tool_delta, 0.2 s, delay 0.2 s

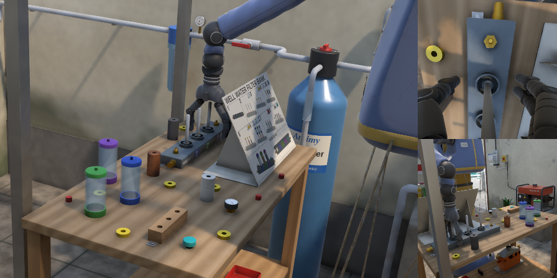R 58 756 2130, 1 100 0, 91 -1 -40, 115, tips 0 -70 177, 15 68 178, -15 68 178. Base. Camera 798, 3 35 94, 100 -8 0

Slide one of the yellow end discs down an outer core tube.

R501502455499501500501i500500500m500501500 B500500500
